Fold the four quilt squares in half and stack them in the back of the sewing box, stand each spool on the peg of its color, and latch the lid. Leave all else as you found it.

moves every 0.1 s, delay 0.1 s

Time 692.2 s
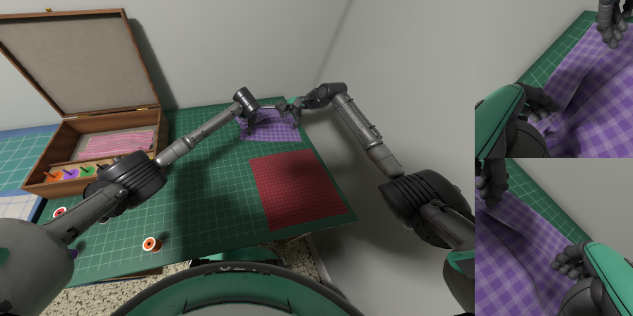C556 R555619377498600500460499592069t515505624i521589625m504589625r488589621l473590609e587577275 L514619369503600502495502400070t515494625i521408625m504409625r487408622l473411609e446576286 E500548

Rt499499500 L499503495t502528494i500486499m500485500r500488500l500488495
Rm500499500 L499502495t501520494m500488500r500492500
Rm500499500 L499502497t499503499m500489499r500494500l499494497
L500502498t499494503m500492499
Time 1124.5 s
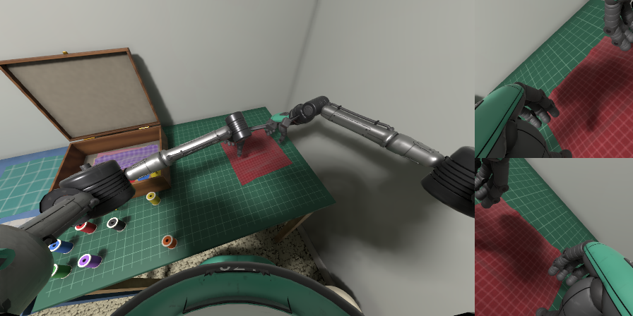C553 R540621369498600498442501581046t515516624i521577625m504578626r488578622l473580609e599560280 L501621352503600498520498402046t515483625i521422625m504422625r487422622l472420609e429577287 E500548

hold
R500502500 L500501500
R500504501 L500503500
R500506502 L500506501501500501500
R500508503501499500500 L500508502
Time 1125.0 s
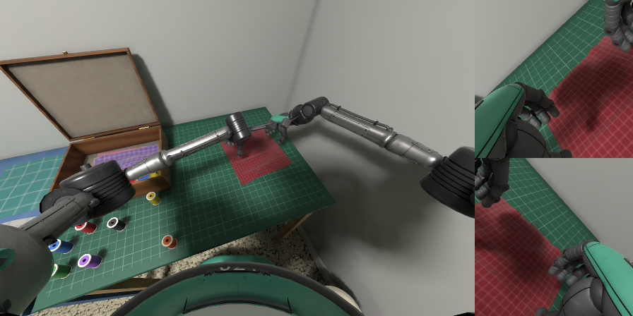C553 R540622369498600498442501581046t515516624i521577625m504578626r488578622l473580609e599561280 L501621353503600498520498402046t515483625i521422625m504422625r487422622l472420609e429577287 E500548

R500510503 L500510502
R499511503501500500500 L499511501501499500500
R499512503501500500500 L499512501
R499512503 L500512501
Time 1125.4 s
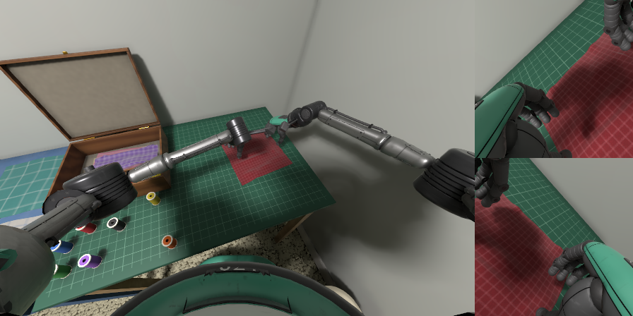C553 R540627371498600499441500581046t515516624i521577625m504578626r488578622l473580609e596563281 L501626353502600500520500402046t515483625i521422625m504422625r487422622l472420609e430578285 E500548

R499511503501500500500 L500512501
R499511502 L500511501
R500511502 L499510501
R499509501 L500509501
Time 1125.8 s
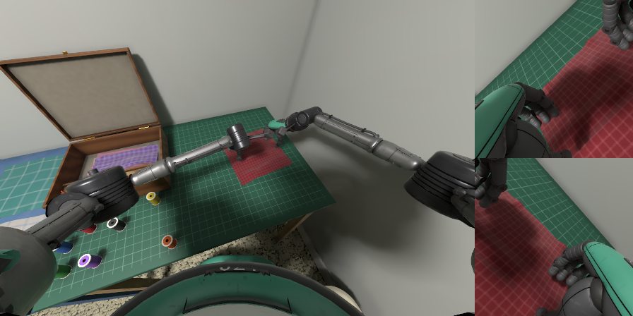C553 R539632372498600499441499581046t515516624i521577625m504578626r488578622l473580609e594565282 L501631354502600500520499402046t515483625i521422625m504422625r487422622l472420609e431580285 E500548

R499506501 L500507500
R500504500 L499505500
R500502500
hold
